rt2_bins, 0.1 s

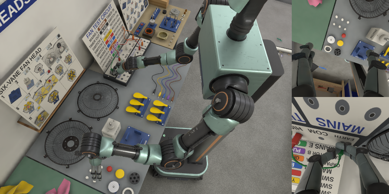R 575 -339 860, 62 -29 -73, 20 96 -21, 0, tips 0 -7 143, 12 -3 141, -12 13 147. L 529 341 1079, 0 0 -100, 0 -100 0, 126, tips 0 75 145, 12 -74 147, -12 -74 147. Base. Camera 356 581 2070, -1 -51 -86, -100 -5 5

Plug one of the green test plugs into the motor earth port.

0 128 128 127 128 128 128 255 128 128 128 128 128 128 128 128 128 128 128 128 128 128 128 0 128 128 128 128 128 128 128 128 128 128 128 128
